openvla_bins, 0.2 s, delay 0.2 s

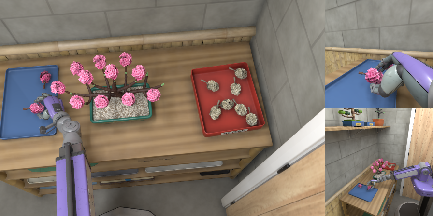R -499 -4 1359, -73 9 68, -9 -100 4, 40, tips 15 16 122, 24 71 123, 6 73 123, -8 28 69, -16 30 59. Base. Camera 2053, 0 -39 -92

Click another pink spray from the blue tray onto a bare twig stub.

120 125 116 131 128 124 71 128 128 128 128 128 128 128 128 128 128 129 127 128 128 128 128 128 128
